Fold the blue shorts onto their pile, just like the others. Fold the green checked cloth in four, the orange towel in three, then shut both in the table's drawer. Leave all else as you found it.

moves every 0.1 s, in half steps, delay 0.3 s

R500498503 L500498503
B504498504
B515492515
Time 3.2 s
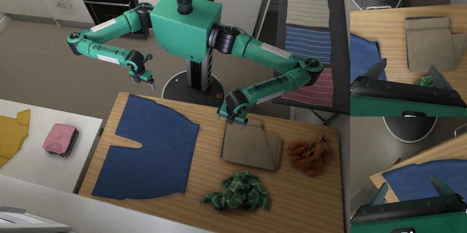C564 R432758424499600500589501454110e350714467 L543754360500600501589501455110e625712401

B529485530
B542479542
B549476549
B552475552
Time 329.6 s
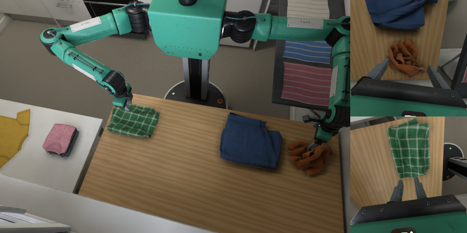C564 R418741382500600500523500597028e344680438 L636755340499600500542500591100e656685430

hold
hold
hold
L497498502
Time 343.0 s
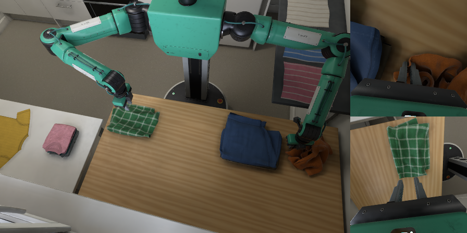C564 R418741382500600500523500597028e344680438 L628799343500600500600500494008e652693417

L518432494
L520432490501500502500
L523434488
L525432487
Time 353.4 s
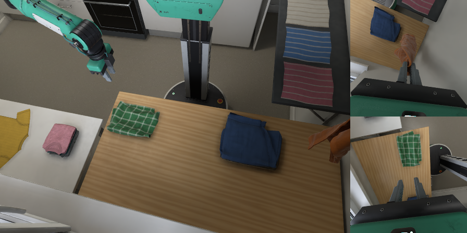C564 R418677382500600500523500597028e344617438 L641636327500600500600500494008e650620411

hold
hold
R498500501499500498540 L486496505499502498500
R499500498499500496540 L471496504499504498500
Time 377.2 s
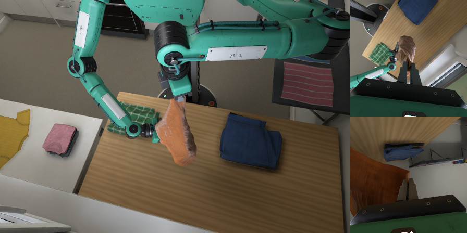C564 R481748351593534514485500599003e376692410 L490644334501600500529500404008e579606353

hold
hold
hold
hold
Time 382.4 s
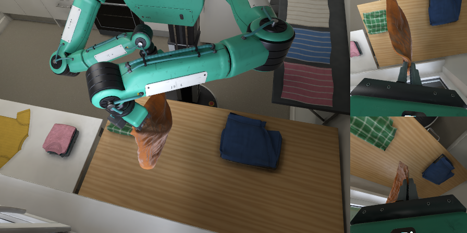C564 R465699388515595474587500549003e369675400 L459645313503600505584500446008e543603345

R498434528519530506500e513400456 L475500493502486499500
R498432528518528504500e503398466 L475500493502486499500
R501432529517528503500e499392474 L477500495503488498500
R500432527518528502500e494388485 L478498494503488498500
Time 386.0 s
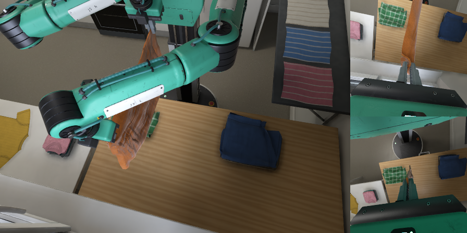C564 R465646406503599514597500477003e375610382 L441646305504599517597500477008e516604347

hold
R502502503 L501502504
R502510503e496516501 L501510504e490510503
R502520503e496526501 L502518503e490520503
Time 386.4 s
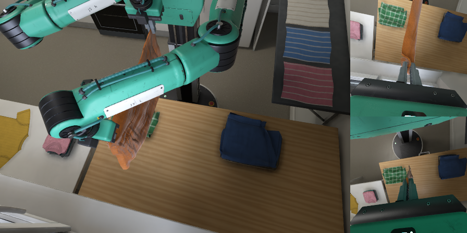C564 R465646406503599514597500477003e375610382 L441646305504599517597500477008e516604347

R501528502e496536501 L501528502e490532503
R501536502e496540501 L501536502e491540501
R500544503e496548501 L502546503e493546500
R501550504e496552501 L502548503e493550500
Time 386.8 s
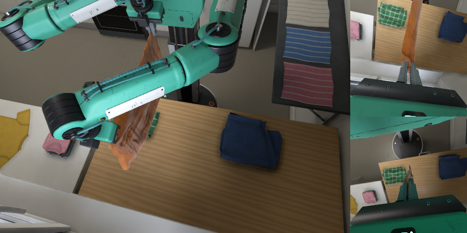C564 R465649406503599514597500477003e375612382 L441649305504598517597500477008e516606347

R502548503e496550501 L502546503e491550501
R502546503e496548501 L501544504e491550501
R501542502e496546501 L501542504e491546501
R501534502e496542501 L502534503e491540501
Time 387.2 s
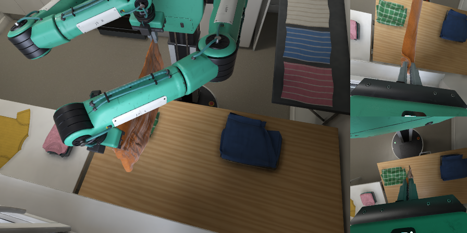C564 R465659406503599514597500477003e375621382 L441659305504598517597500477008e516615347

R501532502e497540502 L502532503e491538501
R502536503e497542502 L502536503e491542501
R501542504e496546501 L502542503e491546501
R502538503e496544501 L501538502e491542501
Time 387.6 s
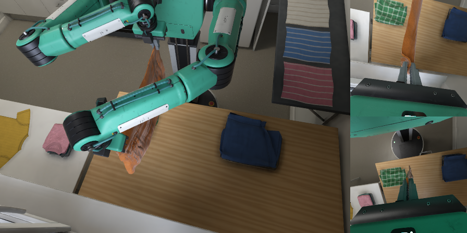C564 R465668406503599514597500477003e375630382 L441668305504598517597500477008e516624347

R501532502e497538502 L501532502e490538503
R501536502e497542502 L501534504e490542503
R501542504e496548501 L502542503e491548501
R501542504e496548501 L502542503e493546500
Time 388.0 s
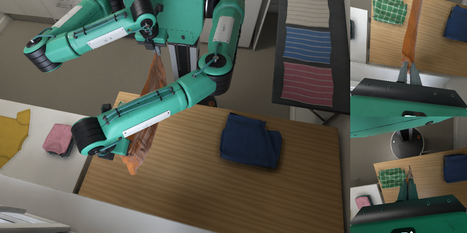C564 R465676406503599514597500477003e375638382 L441676305504598517597500477008e516632347

R501538502e496544501 L502538503e491542501
R501540502e497546502 L501538504e491544501
R502542503e497546502 L502540503e491546501
R502542503e497546502 L502542503e491546501
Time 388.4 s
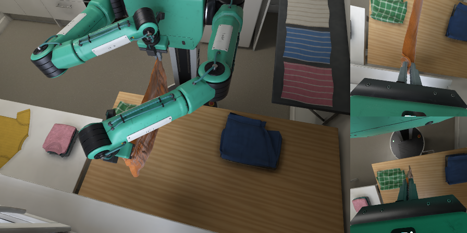C564 R465685406503599514597500477003e375647382 L441685305504598517597500477008e516641347

R501544502e496548501 L501542502e491548501
R501538502e496544501 L501538502e491544501
R500538503e496544501 L502538503e491542501
R501540504e497546502 L501540504e492544503
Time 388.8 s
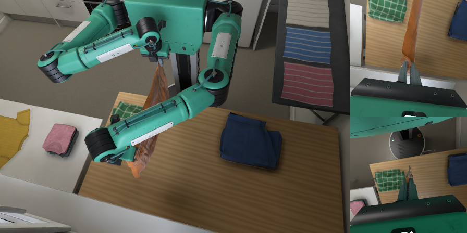C564 R465694406503599514597500477003e375656382 L441694305504598517597500477008e516649347

R502542503e497550502 L501542504e491548501
R501542502e498548501 L501542502e491550501
R501538502e497544502 L501538502e491546501
R501530502e497538502 L502530503e490538503
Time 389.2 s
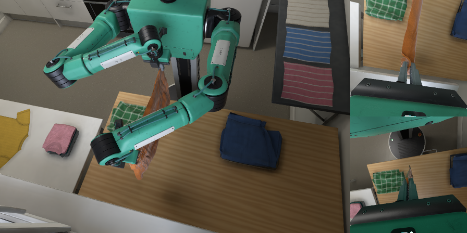C564 R465703406503599514597500477003e375664382 L441703305504599517597500477008e516658347

R502520503e498530501 L502518503e492528503
R501510504 L502508503
hold
hold
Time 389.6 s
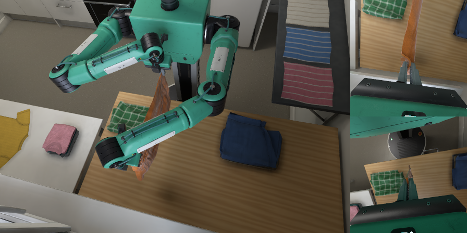C564 R465710406503599514597500477003e375673382 L441710305504598517597500477008e515667347

hold
R501500502
hold
hold
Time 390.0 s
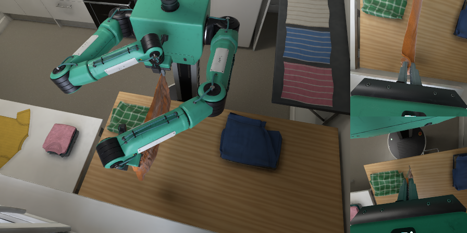C564 R465711406503599514597500477003e375675382 L441711305504599517597500477008e515668347

R493502507 L493502507
R483508514 L483508514
R474514521 L474516521
R468520523500502500500 L468522523
R467526526 L466528525
R469534525 L469536522
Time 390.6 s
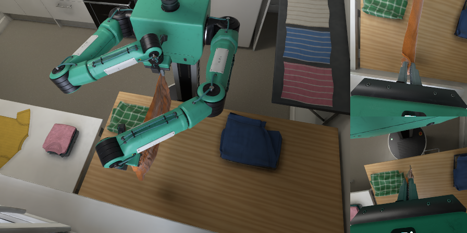C564 R464712407503599514597500477003e373675383 L439712306504598517597500477008e514669348

R478544518 L478544518
R488550511 L490552510
R499552506 L501554504e498528497
R508552501 L508554501e508526497
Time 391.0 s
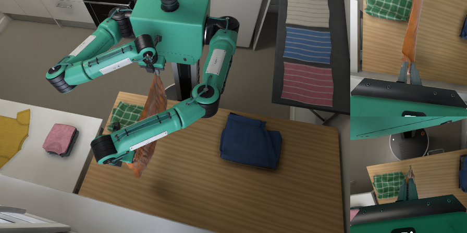C564 R457717412504599514597500477003e366679386 L432718310504598517597500477008e510672348

R520548498 L520546498e514524492
R533540494 L533540494e525524490
R543530491 L546530492501500502500e538520488
R552524490 L552522490e546516489
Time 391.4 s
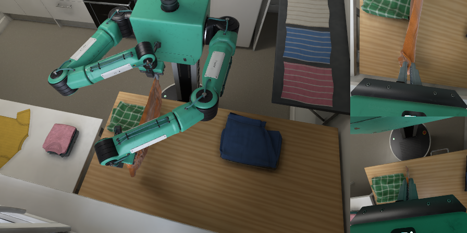C564 R455728413503599514597500477003e365687386 L431729312504598517597500477008e510678347

R553520489 L553518489e545510490
R552522490 L552522490
R549526489 L550524491
R547528491498500501500 L547528491
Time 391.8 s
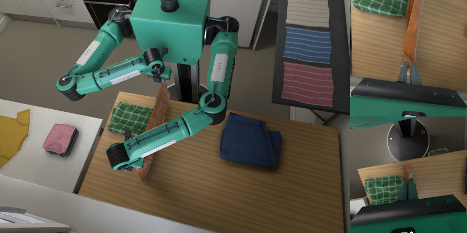C564 R463736411503599514597500477003e373691382 L439736310503598517597501477008e519682345

R546530492500500503500 L545530490500498503500
R546530492501500504500 L546530492501498504500
R543532491501500504500 L546532492501500504500
R542534490501500504500 L543534491501500504500
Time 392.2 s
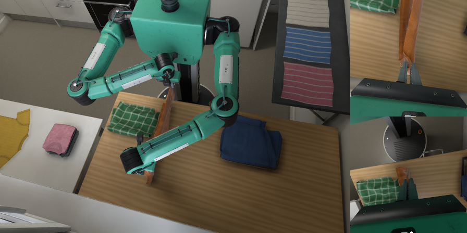C564 R474741408502599514597501477003e384694377 L449742307503598517597501477008e529684343

R540536491 L539534492501500504500
R540536494500500503500 L539534492502498503500
R539536492501500504500 L540536494502498503500e531520502
R537536493501500504500 L540538494501500504500e531518502
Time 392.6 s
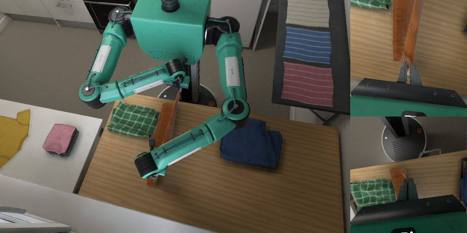C564 R483748406499599514597504477003e394698375 L459749305500598518597504477008e539689343

R537538493500500503500 L537538493501500504500
R535540494500500503500 L535538494501500504500
R531536495501500504500 L530536493
R526532496 L526532496500498503500
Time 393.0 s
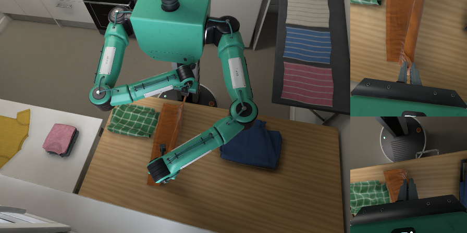C564 R491756404496599515597507478003e404702373 L467757303497598519597507478008e546693343

R518524497 L518524497
R512516499 L513516501
R506508501 L506506501500500500500
R501502502500500503500
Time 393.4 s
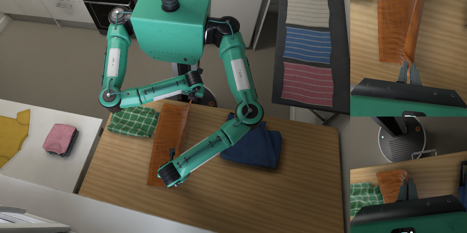C564 R498764402494599516597510478003e412706373 L474765301494598519597510479008e552697344

hold
hold
hold
hold
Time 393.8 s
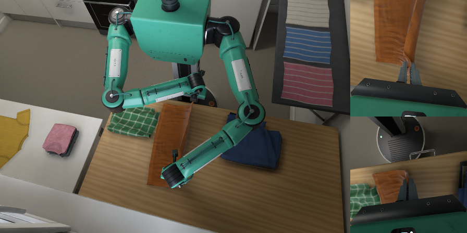C564 R500767402493599516597510478003e414707373 L476768301494598519597510479008e554699344

R497496502 L497496502
R496496501 L496496501
hold
hold
hold
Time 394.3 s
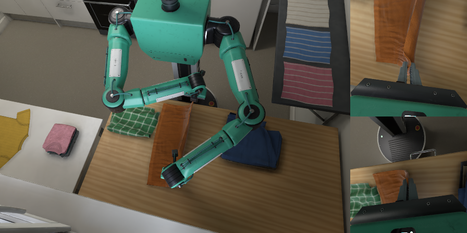C564 R500767402493598516597511478003e414707373 L476768301494598519597510479008e553699344

hold
R498500504
R495500504 L495498504
R492498503 L492498503 B500502500
R488498504 L488498504 B500505500
R486498505 L488498504 B499507500
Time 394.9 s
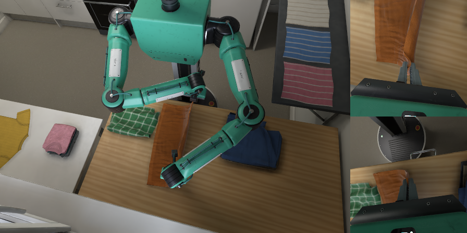C564 R500767402493598516597511478003e414707373 L475767301494598519597510479008e553699344

R485498503 L485498503 B499508500
R481498504 L479496505 B499510500
R475498506 L475496506 B499512499
R472500505 L474498504 B498513499
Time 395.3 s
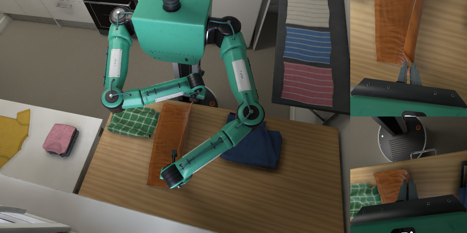C564 R499767402493599516597511478003e413707373 L475768301494598520597510479008e553699344

R472500505 L472498505 B498513500
R470498507 L469498508e470500499 B498515500
R467498506 L469498508e470498499 B498516500
R466498505 L467498506e464500498 B498516500
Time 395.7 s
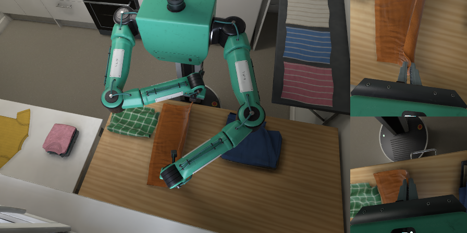C564 R499767402493599516597511478003e413707373 L475767301494598520597510479008e554699343

R466498505 L468496503e463502500 B498516500
R466498507 L465496506e464504501 B498517500
R466500507 L466498507498500501500e466504500 B497517500
R467500506 L469498508 B497516500
